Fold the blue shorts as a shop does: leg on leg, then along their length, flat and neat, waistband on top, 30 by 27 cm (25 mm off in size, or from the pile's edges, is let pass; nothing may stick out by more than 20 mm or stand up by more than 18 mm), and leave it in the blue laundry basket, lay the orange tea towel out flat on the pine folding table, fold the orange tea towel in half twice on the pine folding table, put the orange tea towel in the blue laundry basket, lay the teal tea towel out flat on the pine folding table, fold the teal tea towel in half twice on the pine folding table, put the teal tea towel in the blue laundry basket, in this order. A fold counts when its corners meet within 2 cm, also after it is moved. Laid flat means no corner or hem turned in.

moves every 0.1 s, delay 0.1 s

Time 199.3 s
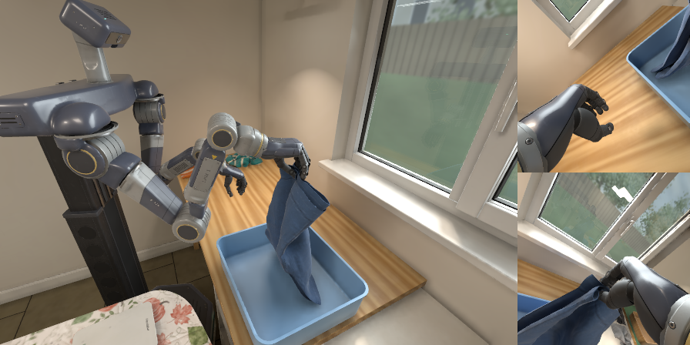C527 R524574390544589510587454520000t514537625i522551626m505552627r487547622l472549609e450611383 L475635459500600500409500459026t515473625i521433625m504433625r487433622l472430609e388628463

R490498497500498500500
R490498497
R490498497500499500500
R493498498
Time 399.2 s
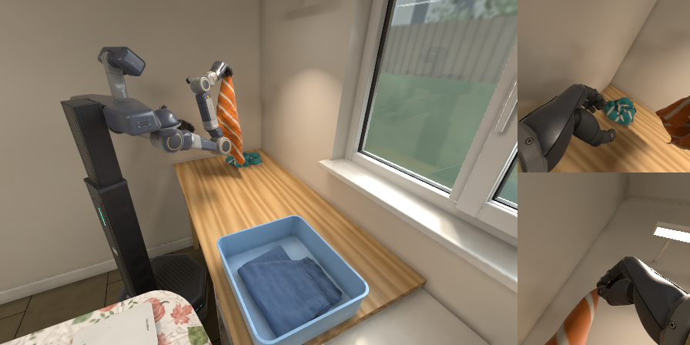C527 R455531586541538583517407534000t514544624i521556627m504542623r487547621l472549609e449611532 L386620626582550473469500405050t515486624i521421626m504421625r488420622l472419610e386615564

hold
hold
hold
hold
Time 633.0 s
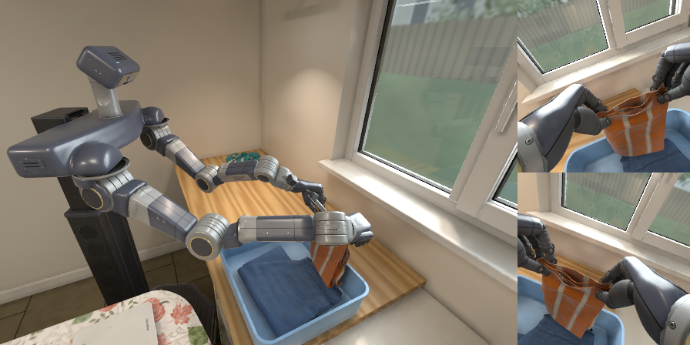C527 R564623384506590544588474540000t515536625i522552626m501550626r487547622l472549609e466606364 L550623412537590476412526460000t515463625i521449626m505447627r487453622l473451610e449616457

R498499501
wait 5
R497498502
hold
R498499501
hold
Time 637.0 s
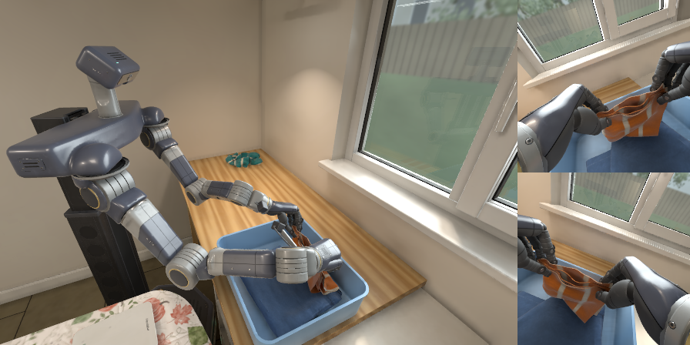C527 R544638375509589545587471540000t515536625i522552626m501550626r487547622l472549609e451631362 L531638403540589477413529460000t515463625i521449626m505447627r487453622l473451610e437632458

hold
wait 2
R500496501499500501500 L500496502
R502493502 L501493503500500501500
R503491503499500502500 L503492503499500501500
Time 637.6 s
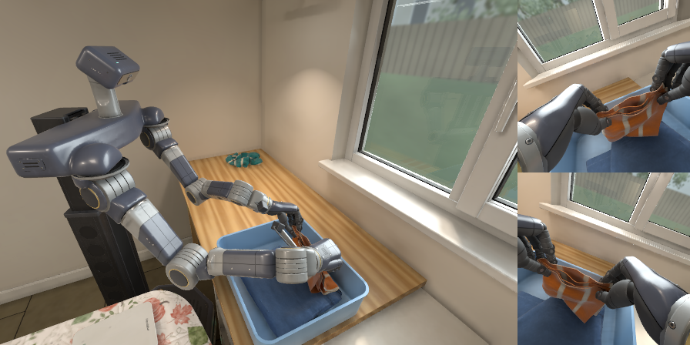C527 R544637375509589545587471540000t515536625i522552626m501550626r487547622l472549609e452630362 L531638403540589477413529460000t515463625i521449626m505447627r487453622l473451610e437631458

R503491504499500502500 L504491503499500502500
R504490504499500502500 L504490504499500502500
R505490504499500502500 L504489504499500502500
R505489504499500502500 L506489505499500502500
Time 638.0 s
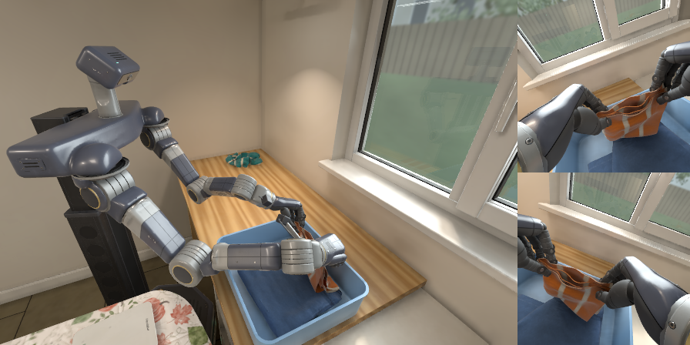C527 R546634376506590544588474540000t515536625i522552626m501550626r487547622l472549609e454627361 L533635404537590476412526460000t515463625i521449626m505447627r487453622l473451610e439629457

R506489504498500503500 L506489505498500503500
R507489505498500503500 L506489505498500503500
R507488506499500502500 L507489505499500502500
R507489505499500502500 L508489505499500503500
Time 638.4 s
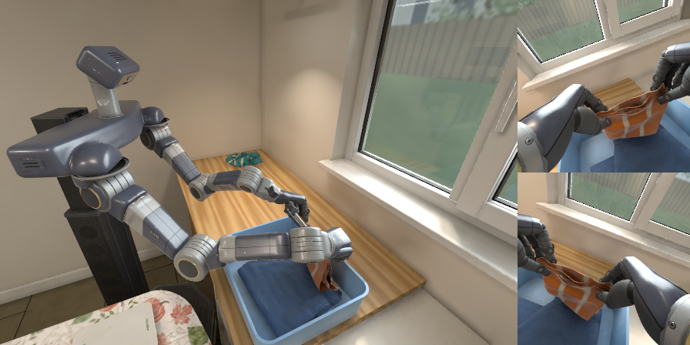C527 R550629377502591542589479541000t515536625i522552626m501550626r487547622l472549609e459619361 L537630406533591474411521459000t515463625i521449626m505447627r487453622l473451610e443624456

R508489505498500503500 L509490506498500503500
R509490506498501503500 L509490506498500503500
R509490507498501503500 L509490507499500503500
R509490506499500503500 L509490507498500503500
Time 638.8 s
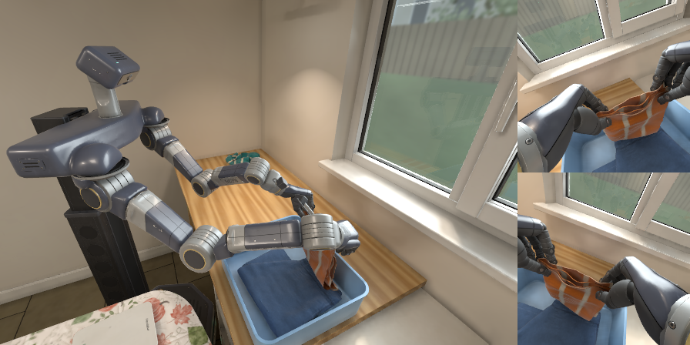C527 R554626379498592540590485541000t515536625i522552626m502550626r487547622l472549609e464611362 L541626408528592472410515459000t515463625i521449626m505447627r487453622l473451610e447618455

R509491506499500502500 L509491506498500502500
R509492506498500502500 L509492506499500502500
R509493506498500502500 L509493506499500502500
R509494506499500502500 L509494506499500502500
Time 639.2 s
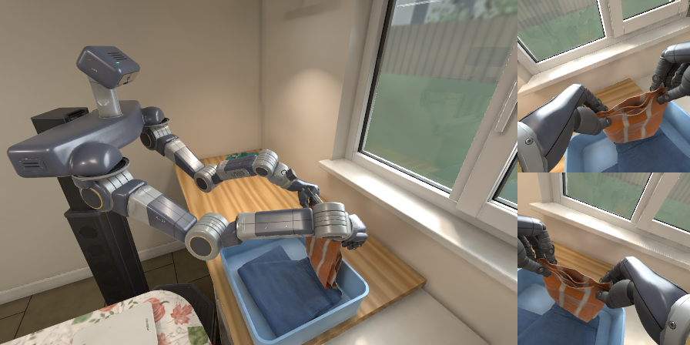C527 R559622381494592538590489541000t515536625i522552626m502550626r487547622l472549609e468600364 L546622410525592470410511459000t515463625i521449626m505447627r487453622l473451610e450612455

R508494506499500502500 L508495506499500502500
R506494506499500502500 L507495506499500502500
R504495505498501501500 L506496505499500502500
L506496505499500501500
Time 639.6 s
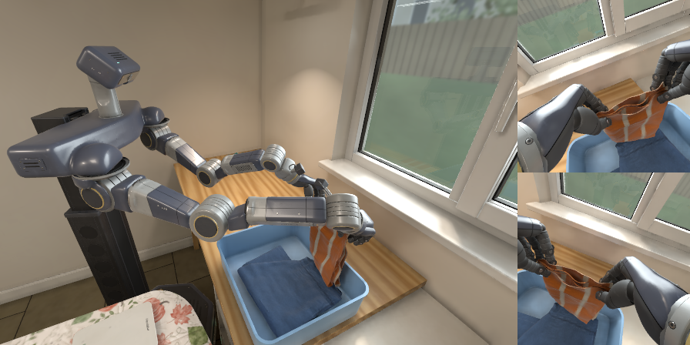C527 R563620383490592537591493542000t515536625i522552626m502550626r487547622l472549609e471588366 L550620412521593469409507459000t515463625i521449626m505447627r487453622l473451610e452606455

L505496505499500501500
R497500501500500500500
hold
hold
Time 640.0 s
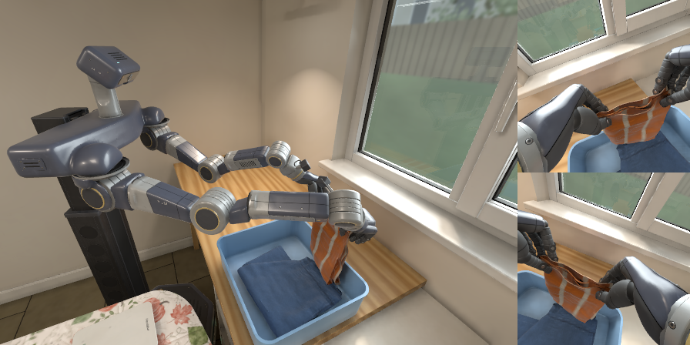C527 R564620383490593536591494541000t515536625i522552626m501550626r487547622l472549609e471586366 L552620413520593468409505459000t515463625i521449626m505447627r487453622l473451610e454604456

L498499501
hold
hold
hold
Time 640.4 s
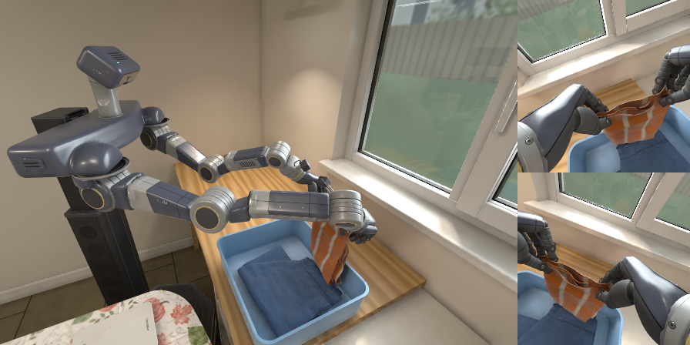C527 R564620384490593536591493541000t515536625i522552626m501550626r487547622l472549609e471587366 L552620413520593468409505459000t515463625i521449626m505447627r487453622l473451610e453604456

hold
R496500501501500498500 L497501501501500497500
R495502501503500495500 L496503500502500495500
R494504501503500494500 L495505499503500494500
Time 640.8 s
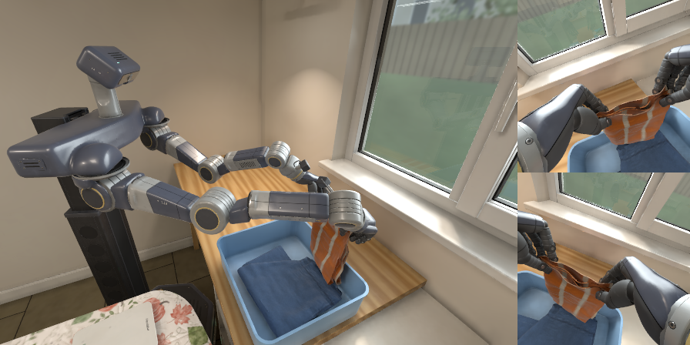C527 R564620384492592537591491541000t515536625i522552626m501550626r487547622l472549609e470593365 L552620413523592469409508459000t515463625i521449626m505447627r487453622l473451610e452607456

R495504501503499495500 L494504499503500494500
R496504501503499495500 L494505499503500494500
R496503501503500495500 L495504500503500494500
hold
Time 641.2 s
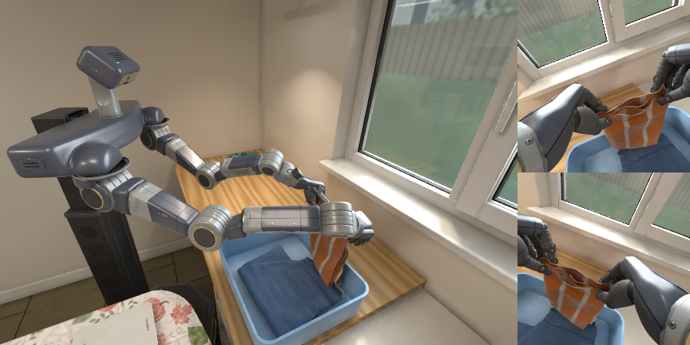C527 R563623384500591542589482541000t515536625i522552626m501550626r487547622l472549609e467603365 L550623412531591473411519459000t515463625i521449626m505447627r487453622l473451610e450614457

R497499501500500498500
R498499501500500499500
hold
hold
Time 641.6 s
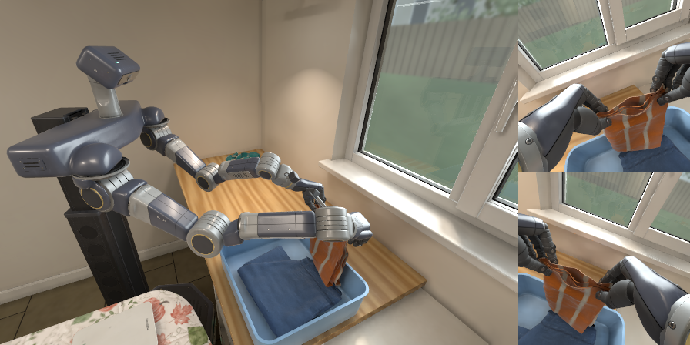C527 R563623384502591542589479541000t515536625i522552626m501550626r487547622l472549609e467604364 L550623412533591474411521460000t515463625i521449626m505447627r487453622l473451610e450614457

hold
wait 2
R497499501
hold
R497499501
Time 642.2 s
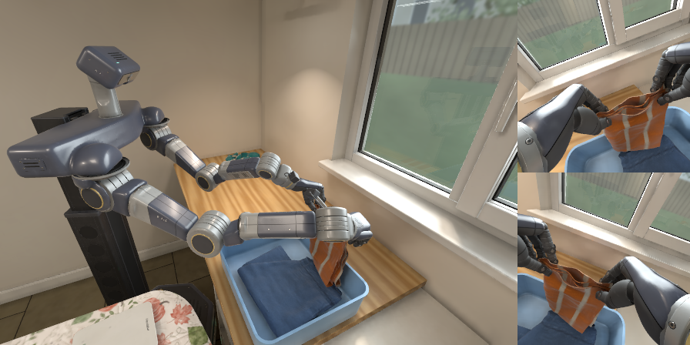C527 R562623384502591542589479541000t515536625i522552626m501550626r487547622l472549609e467605364 L550623412533591474411520459000t515463625i521449626m505447627r487453622l473451610e450614457

hold
hold
hold
R490503497501500498500 L490504497501500497500
R481508493502500496500 L481509492502500495500
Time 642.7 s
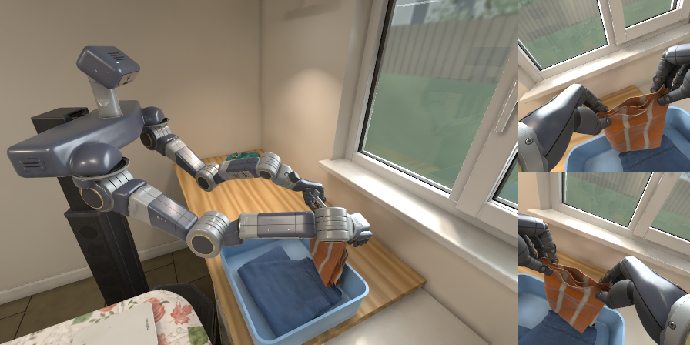C527 R562623383502590543589479541000t515536625i522552626m501550626r487547622l472549609e466608364 L550623412533591474411521459000t515463625i521449626m505447627r487453622l473451610e449616457

R476509491502500496500e483533492 L477509490502500496500
R476506490501500497500 L477506490501500497500
R477506491501500498500 L477505491501500498500
R478505492 L477505491
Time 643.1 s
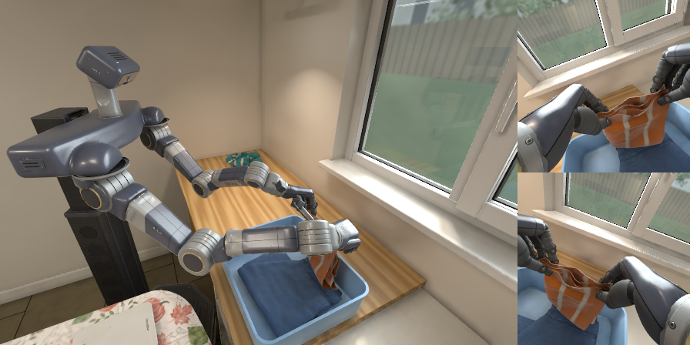C527 R554627379507589544588473540000t515536625i522552626m501550626r487547622l472549609e460619362 L542627408538589476412527460000t515463625i521449626m505447627r487453622l473451610e444623457

R477505491501499499500 L478506491500500499500
R479505491 L479506491500500498500
R487503495500500499500 L486503495
R495500499
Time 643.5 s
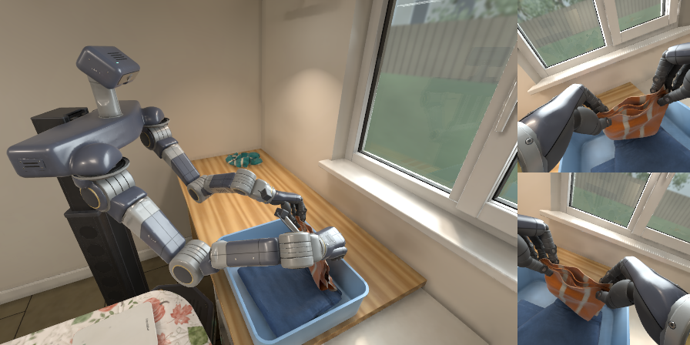C527 R544629375509589546587471540000t515536625i522552626m501550626r487547622l472549609e453628361 L531630403540588477413529460000t515463625i521449626m505447627r487453622l473451610e439629456

hold
hold
L499499501
hold
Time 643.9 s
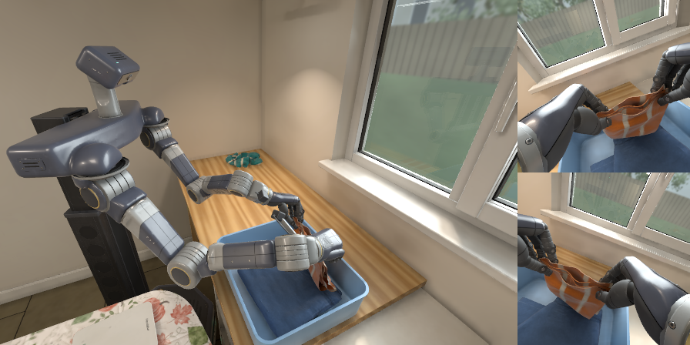C527 R544630375509589545587471540000t515536625i522552626m501550626r487547622l472549609e453628361 L531630403540589477413529460000t515463625i521449626m505447627r487453622l473451610e439629456

hold
hold
hold
R500499501
hold
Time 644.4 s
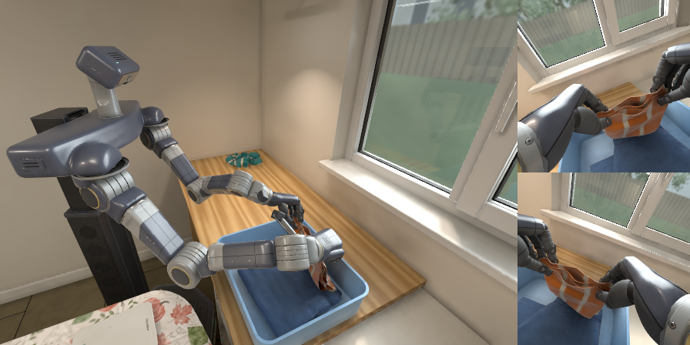C527 R544630375509589545587471540000t515536625i522552626m501550626r487547622l472549609e453628360 L531630403540589477413529460000t515463625i521449626m505447627r487453622l473451610e439629456

hold
hold
hold
R496503500 L497503500
R494507499 L495507499
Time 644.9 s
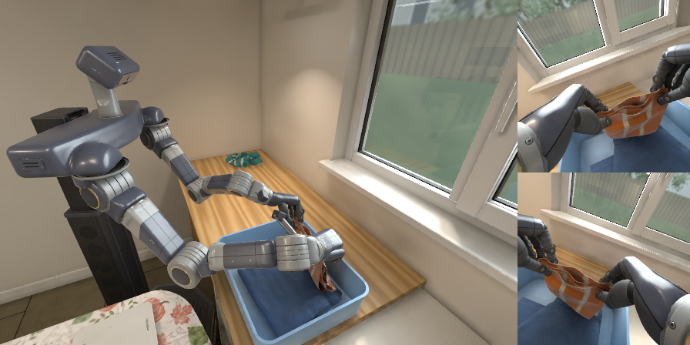C527 R543630375509589545587471540000t515536625i522552626m501550626r487547622l472549609e452628361 L531630403540589477413529460000t515463625i521449626m505447627r487453622l473451610e439629456

R493509498 L493509498
R493509498 L492510498
R492511498 L492511498
R492512497 L492512497
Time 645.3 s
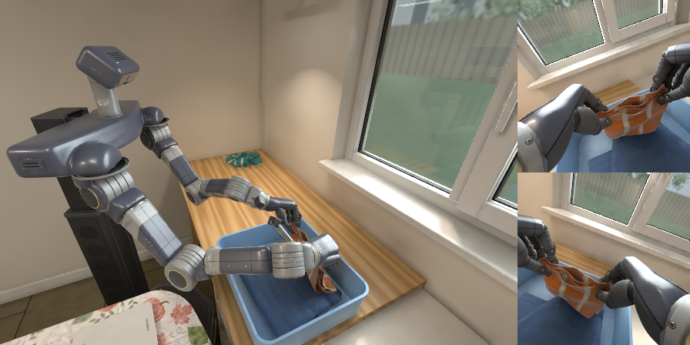C527 R541635374509589545587471540000t515536625i522552626m501550626r487547622l472549609e450632361 L528635402540588477413529460000t515463625i521449626m505447627r487453622l473451610e436632457

R491512497 L491513497
R490513497 L490513497
R489514497 L489513497
R488514496 L489514496
